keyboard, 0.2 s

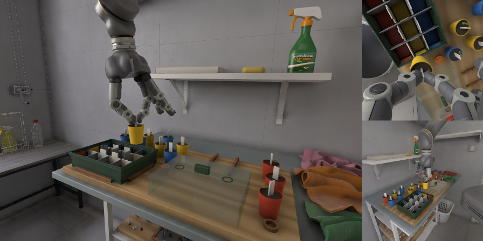R -129 91 512, 11 99 8, 82 -14 56, 0, tips 0 -11 175, 30 96 176, 0 9 177, -30 103 173. Base. Camera 294, 1 19 98, 100 -3 0

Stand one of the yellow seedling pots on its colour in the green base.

> a9 f8 w15 q16
